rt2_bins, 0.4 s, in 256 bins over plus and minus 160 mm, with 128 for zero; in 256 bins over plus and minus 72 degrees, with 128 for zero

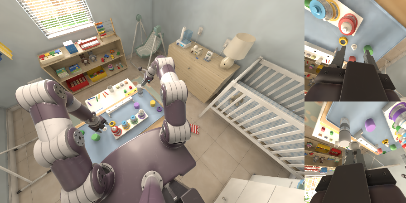R 577 -273 249, 24 45 -86, -89 46 -1, 12. L 391 164 190, 5 2 -100, -46 89 -1, 58. Base. Camera 0 -38 943, 46 -26 -85, -50 -87 0

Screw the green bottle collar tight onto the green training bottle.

0 75 185 121 128 128 170 229 163 189 103 128 128 166 97 128 128 128
